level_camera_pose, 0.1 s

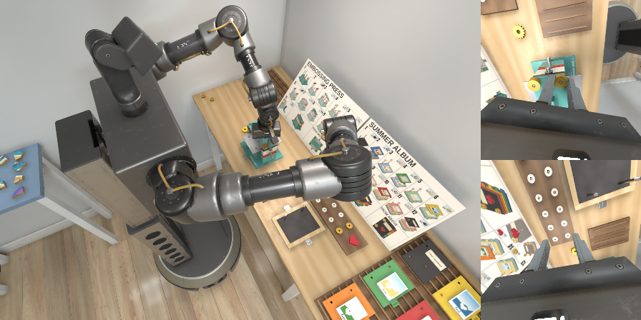R 287 873 482, -1 100 0, -94 -1 -34, 46. L 72 875 642, 0 100 0, -100 0 -8, 24. Base. Camera 1027, -3 84 54, 100 4 0
R572718370499600500406499466046 L518719411500600500400500492024 B500500500

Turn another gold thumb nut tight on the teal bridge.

L518719410500600500400500506014
